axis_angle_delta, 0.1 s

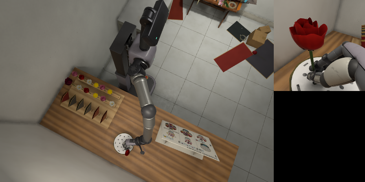R 221 -659 149, -8 -68 -73, -98 -8 18, 2, tips 12 29 105, 18 42 105, 3 47 105, -10 41 103. Base. Camera 223 -493 1427, -9 21 -97, 90 43 1

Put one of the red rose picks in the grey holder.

position: 0.1 1.1 1.3; gripper: 1.9; thumb: 0.0 -1.0 -0.1; index: 0.1 1.8 -0.1; middle: 0.0 1.1 0.0; ring: 0.0 1.9 0.1
base: 0.0 0.0 0.0
